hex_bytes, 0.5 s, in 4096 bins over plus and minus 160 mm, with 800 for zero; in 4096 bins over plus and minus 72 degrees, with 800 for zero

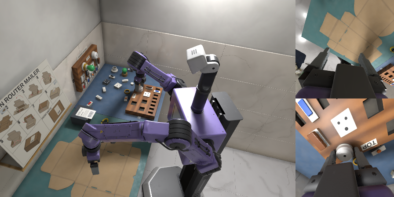R 16 1098 1260, 0 100 0, -54 0 -84, 61. L -171 888 492, 0 100 0, -18 0 98, 94. Base. Camera 1162, 5 69 72, 100 -7 0

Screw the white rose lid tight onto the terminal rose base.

7FD8008077FC7F970559E800800800800800800000800800800
